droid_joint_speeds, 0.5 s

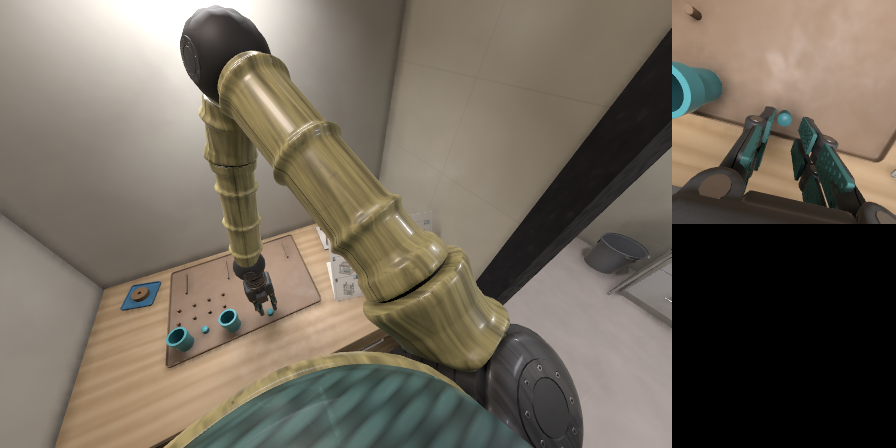R joints 124 -7 14 120 -60 -9 83, 573 -72 77, -1 0 -100, -17 -99 0, 32. Torso joints 776. Base. Head -36 43. Camera 118 -49 829, 59 -42 -68, -58 -81 0

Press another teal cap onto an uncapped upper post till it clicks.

[-0.05, -0.06, -0.04, -0.03, 0.01, 0.06, 0.02, 0.72, 0.000, 0.000, 0.000, 0.000, 0.00, 0.00]
